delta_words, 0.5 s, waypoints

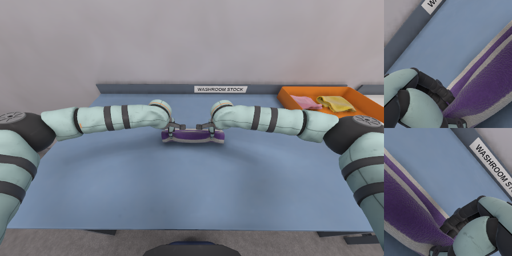R 89 447 384, 0 99 -10, 2 10 99, 17, tips 14 23 105, 17 53 105, 4 54 105. L -93 447 387, 0 100 -10, -2 -10 -100, 17, tips 13 -23 105, 18 -53 105, 3 -53 106. Base. Head 0 34. Camera 1295, 0 73 69, 100 0 0

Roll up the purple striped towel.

R right 1 down 1 away 25 tipnear 15 close 4t500503499i500499500m500499500 L down 1 away 25 tipnear 16 close 15t500496499i500501500m500500499 B500500500 E500499
